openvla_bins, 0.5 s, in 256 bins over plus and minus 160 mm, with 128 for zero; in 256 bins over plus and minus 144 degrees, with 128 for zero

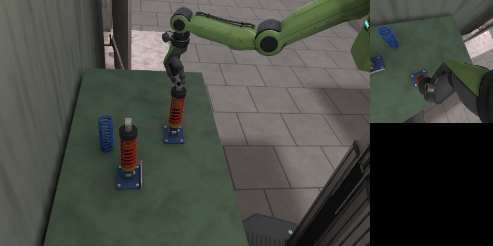R -22 -152 1143, 30 92 25, -58 -3 81, 15, tips 15 25 124, 16 64 125, 7 45 63, -10 43 56. Base. Camera 916, 11 -74 -66

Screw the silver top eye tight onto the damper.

127 129 128 129 115 116 49 127 116 130 127 141 131 128 128 128 128 128 128 128 128 128
